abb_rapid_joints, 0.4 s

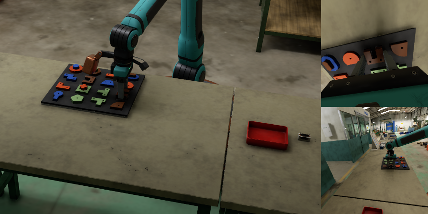R joints 25 5 105 0 70 72, 629 -261 39, 0 0 -100, 99 -12 0, 49. Camera 2238 -70 1040, -84 -2 -55, -7 100 6
MoveAbsJ [24.7,4.5,105.4,0.0,70.0,72.2], vmax, fine, tool0;
g_MoveTo 48.8;

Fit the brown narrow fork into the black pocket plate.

MoveAbsJ [24.6,4.7,106.3,0.0,68.8,72.2], vmax, fine, tool0;
g_MoveTo 39.1;
